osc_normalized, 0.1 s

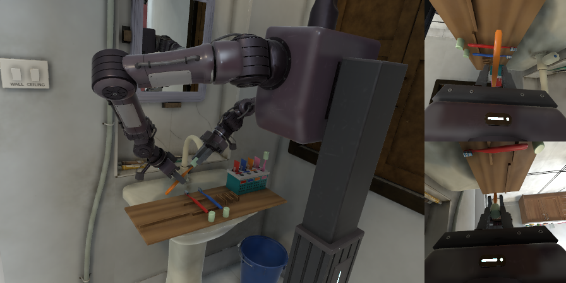R 402 106 204, 2 71 -70, -100 3 0, 22. L 404 177 138, -2 -71 -71, 100 -3 0, 28. Base. Camera -432 693 623, 75 -58 -31, -58 -81 11

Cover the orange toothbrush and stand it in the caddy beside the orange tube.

[0.000, -0.011, 0.007, 0.000, 0.000, 0.000, 0.99, -0.004, 0.030, 0.024, 0.000, 0.000, 0.000, 0.49, 0.000, 0.000, 0.000]
